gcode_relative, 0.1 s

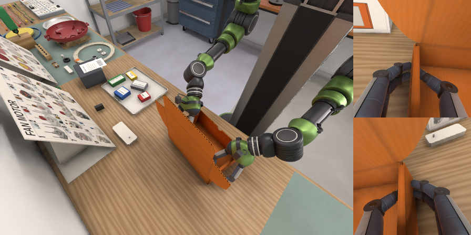R 510 -120 831, 72 2 -70, -12 -98 -15, 6, tips 0 -17 142, 12 5 145, -12 7 145. L 536 110 831, 78 -8 -62, -11 -99 0, 5, tips 0 14 143, 12 -8 146, -12 -8 146. Base. Camera 751 143 1391, -41 -43 -80, -74 68 1

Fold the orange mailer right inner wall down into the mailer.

T1 G91 G1 X-0.2 Y0.5 Z1.1 A-2.2 B-1.5 C0.1 S0.0
T2 G91 G1 X0.0 Y0.0 Z0.0 A0.0 B0.0 C0.0 S0.0
